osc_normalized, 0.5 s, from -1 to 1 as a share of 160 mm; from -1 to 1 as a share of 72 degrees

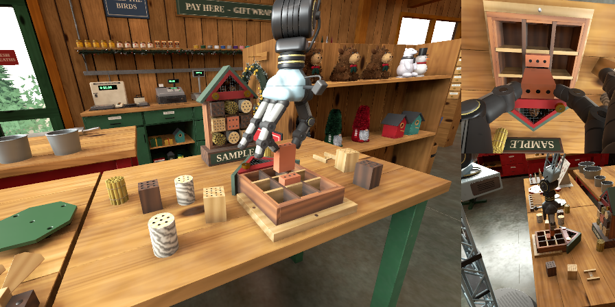R 461 -121 166, 2 2 -100, 53 85 3, 44, tips 0 -35 175, 30 95 176, 0 32 178, -30 108 171. Base. Camera 272 388 325, 55 -77 -33, -82 -57 -5

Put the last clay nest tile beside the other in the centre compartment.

[0.008, -0.009, -0.232, 0.004, 0.009, 0.001, 0.62, 0.000, 0.000, 0.000, 0.000, 0.000, 0.000, 0.000, 0.000, 0.000, 0.000, 0.000, 0.000, 0.000, 0.000, 0.000]
